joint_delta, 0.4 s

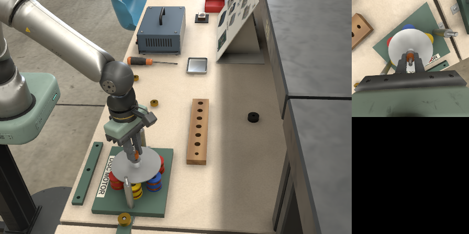R joints 52 33 31 95 -21 53 17, 527 -274 110, 8 -5 -100, -50 -86 0, 18. Torso joints 525. Camera 726 -932 782, -10 76 -64, 99 10 -4

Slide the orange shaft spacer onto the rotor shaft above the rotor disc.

R497507495505496488503483
